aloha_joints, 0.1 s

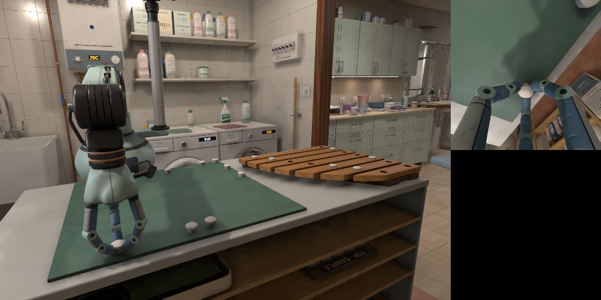R joints 3 78 21 0 76 -4, 715 -43 29, 1 -1 -100, 100 1 1, 20, tips 0 -17 146, 16 9 146, -16 9 146. Torso joints 317. Base. Camera 1197 -44 294, -88 42 -21, 43 90 -3
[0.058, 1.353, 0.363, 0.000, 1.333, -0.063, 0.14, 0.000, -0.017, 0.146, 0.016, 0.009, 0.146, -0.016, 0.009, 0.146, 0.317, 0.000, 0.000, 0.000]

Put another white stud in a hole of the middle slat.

[0.051, 1.272, 0.444, -0.001, 1.332, -0.056, 0.04, 0.000, -0.003, 0.139, -0.003, -0.002, 0.136, 0.002, -0.001, 0.135, 0.317, 0.000, 0.000, 0.000]
